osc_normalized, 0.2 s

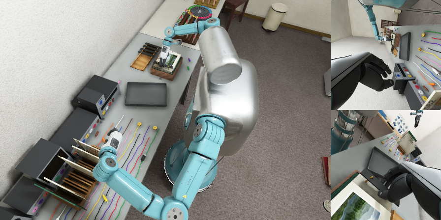R 387 -435 121, 6 1 -100, 16 99 2, 18, tips 14 30 124, 24 62 125, 6 63 126. L 472 290 302, 61 -32 -73, 26 94 -21, 14, tips 15 -32 124, 24 -62 125, 7 -62 125. Base. Camera 180 608 1110, 8 -55 -83, -97 -23 5

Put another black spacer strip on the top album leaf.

[-0.001, -0.003, -0.006, -0.001, 0.000, -0.016, 0.94, 0.009, 0.002, -0.003, 0.000, 0.000, 0.000, 0.000, 0.000, 0.000, 0.000, 0.000, 0.000, 0.000, 0.000, 0.000, 0.70, 0.000, 0.000, 0.000, 0.000, 0.000, 0.000, 0.000, 0.000, 0.000, 0.000, 0.000, 0.000]
